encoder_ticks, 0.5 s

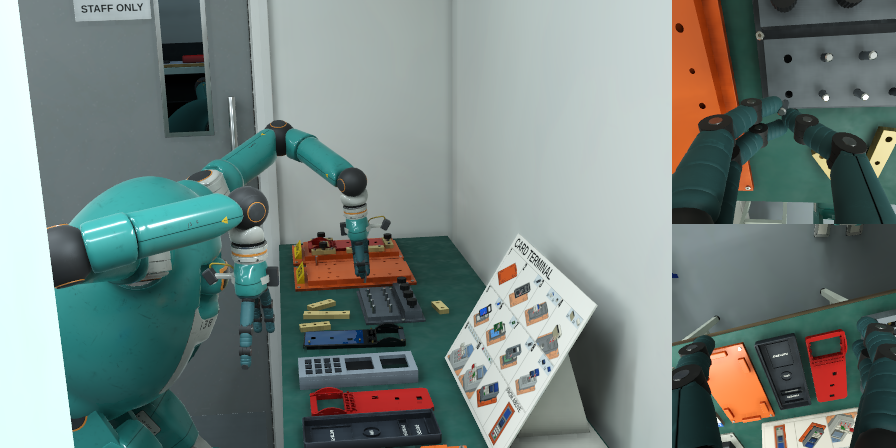R joints 121 120 -79 134 114 -93 -49, 326 -368 171, 0 1 -100, 0 100 1, 126, tips 0 -75 146, 12 74 147, -12 74 147. L joints 129 96 -108 122 -86 73 -35, 443 338 68, 7 6 -100, 9 -99 -6, 0, tips 0 7 145, 12 -10 147, -12 -4 145. Torso joints 384. Base. Camera 640 -1674 720, -12 96 -25, 99 12 -4
3428,3415,1154,3568,3342,991,1493,126,0,-75,146,12,74,147,-12,74,147,3516,3145,822,3438,1074,2882,1651,0,0,7,145,12,-10,147,-12,-4,145,384,0,0,2048

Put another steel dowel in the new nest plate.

3428,3415,1154,3568,3342,991,1493,126,0,-75,146,12,74,147,-12,74,147,3521,3342,853,3577,1048,2961,1705,0,0,-1,142,12,0,144,-12,-2,144,384,0,0,2048
